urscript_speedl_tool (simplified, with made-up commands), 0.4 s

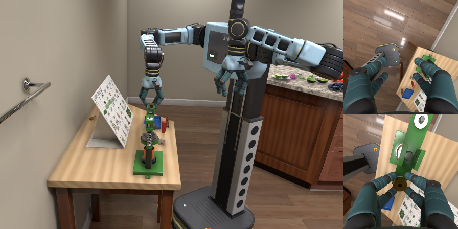R -65 424 1107, 0 100 0, -94 0 -34, 14, tips 18 -15 131, 19 15 131, -19 16 131, -19 -15 131. L 236 290 946, 1 100 0, -93 1 -37, 54, tips 18 35 131, 19 -35 131, -19 -36 131, -19 35 131. Base. Camera 1455, 2 39 92, 100 -6 0

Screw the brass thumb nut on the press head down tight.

right: speedl(in_tool([0.001, -0.002, 0.000, 0.00, 0.00, -2.12]), a=5)
right: rq_move(246)
right: set_thumb([0.002, 0.017, -0.001])
right: set_index([0.000, -0.010, 0.000])
right: set_middle([0.000, -0.013, 0.000])
right: set_ring([0.000, 0.014, 0.000])
left: speedl(in_tool([0.000, 0.000, 0.000, 0.00, 0.00, 0.00]), a=5)
left: rq_move(132)
left: set_thumb([0.000, 0.000, 0.000])
left: set_index([0.000, 0.000, 0.000])
left: set_middle([0.000, 0.000, 0.000])
left: set_ring([0.000, 0.000, 0.000])
set_base([0.000, 0.000, 0.000])
